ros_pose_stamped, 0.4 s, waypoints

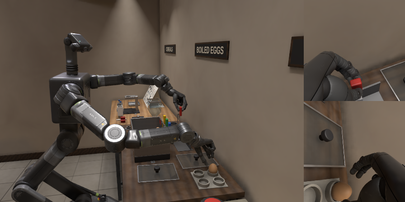R 686 -369 828, 40 -23 -89, 64 76 9, 52, tips 15 13 124, 24 80 125, 6 81 125, -10 40 66, -21 39 60. L 639 -29 991, -1 -47 -88, -100 0 1, 9, tips 14 -35 125, 24 -59 126, 6 -60 125, -10 -41 57, -21 -40 52. Base. Camera 289 -1274 1368, 13 96 -24, 99 -14 -2
right_pose: {position: {x: 0.6863, y: -0.3689, z: 0.8284}, orientation: {x: 0.342, y: 0.909, z: -0.038, w: 0.233}}
right_gripper: {position: 0.0518}
right_thumb: {thumb_x: 0.0151, thumb_y: 0.0134, thumb_z: 0.1244}
right_index: {index_x: 0.0242, index_y: 0.0797, index_z: 0.1253}
right_middle: {middle_x: 0.0063, middle_y: 0.0806, middle_z: 0.1251}
right_ring: {ring_x: -0.0098, ring_y: 0.0404, ring_z: 0.0660}
right_little: {little_x: -0.0215, little_y: 0.0387, little_z: 0.0596}
left_pose: {position: {x: 0.6394, y: -0.0290, z: 0.9907}, orientation: {x: 0.687, y: -0.686, z: 0.166, w: 0.173}}
left_gripper: {position: 0.0094}
left_thumb: {thumb_x: 0.0141, thumb_y: -0.0350, thumb_z: 0.1247}
left_index: {index_x: 0.0237, index_y: -0.0587, index_z: 0.1260}
left_middle: {middle_x: 0.0061, middle_y: -0.0601, middle_z: 0.1247}
left_ring: {ring_x: -0.0098, ring_y: -0.0410, ring_z: 0.0569}
left_little: {little_x: -0.0213, little_y: -0.0404, little_z: 0.0518}
base: {forward: 0.0000, left: 0.0000, turn_left: 0.000}

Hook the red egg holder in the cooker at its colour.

right_pose: {position: {x: 0.6865, y: -0.3685, z: 0.8282}, orientation: {x: 0.342, y: 0.909, z: -0.038, w: 0.233}}
right_gripper: {position: 0.0519}
right_thumb: {thumb_x: 0.0152, thumb_y: 0.0138, thumb_z: 0.1244}
right_index: {index_x: 0.0242, index_y: 0.0799, index_z: 0.1253}
right_middle: {middle_x: 0.0066, middle_y: 0.0805, middle_z: 0.1249}
right_little: {little_x: -0.0210, little_y: 0.0392, little_z: 0.0593}
left_pose: {position: {x: 0.6093, y: 0.0369, z: 1.0420}, orientation: {x: 0.691, y: -0.681, z: 0.154, w: 0.188}}
left_gripper: {position: 0.0000}
left_thumb: {thumb_x: 0.0167, thumb_y: -0.0478, thumb_z: 0.1211}
left_index: {index_x: 0.0228, index_y: -0.0514, index_z: 0.1233}
left_middle: {middle_x: 0.0060, middle_y: -0.0549, middle_z: 0.1226}
left_ring: {ring_x: -0.0100, ring_y: -0.0432, ring_z: 0.0558}
left_little: {little_x: -0.0211, little_y: -0.0409, little_z: 0.0514}
